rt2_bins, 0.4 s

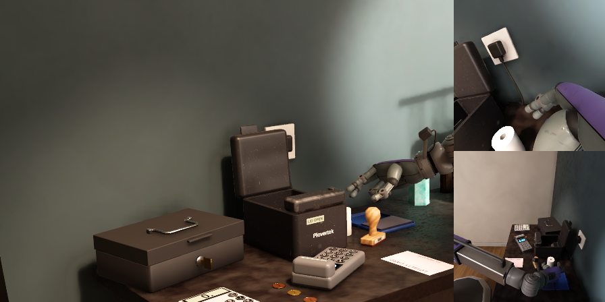R 515 -640 83, 64 57 -51, 67 -74 0, 66, tips 15 7 122, 24 88 123, 6 88 123, -9 32 78, -18 32 71. Camera 455 1037 492, 21 -96 -18, -98 -21 -5

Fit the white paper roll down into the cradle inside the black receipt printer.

0 154 147 105 128 128 128 105 128 131 128 128 123 128 128 123 128 128 128 128 128 128 128
